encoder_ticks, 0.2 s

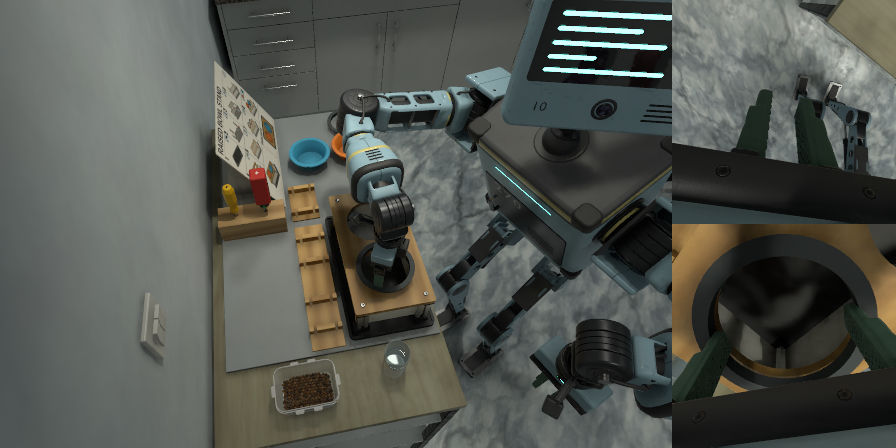R joints 126 24 -93 100 -81 89 -53, 480 -69 976, 0 0 -100, -78 -63 0, 99. L joints 153 68 -109 119 109 -96 50, 411 335 1052, 0 0 -100, 0 -100 0, 22. Torso joints 403. Base. Camera 834 319 1858, -29 -51 -81, -86 52 -2
3484,2320,989,3187,1123,3063,1444,99,3791,2820,805,3401,3284,953,2617,22,403,0,0,2048

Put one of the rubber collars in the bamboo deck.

3478,2323,987,3198,1113,3053,1446,110,3791,2820,805,3400,3284,953,2617,22,403,0,0,2048
